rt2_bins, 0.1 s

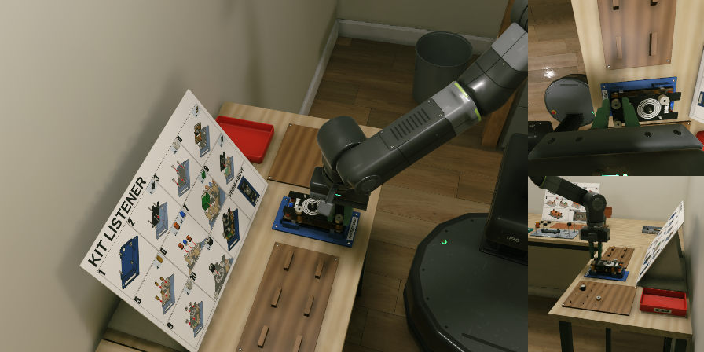R 367 -423 65, 0 0 -100, 10 -100 0, 22. Camera 978 -239 995, -55 -31 -78, -41 91 -8

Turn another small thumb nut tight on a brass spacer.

0 128 128 128 128 128 174 204
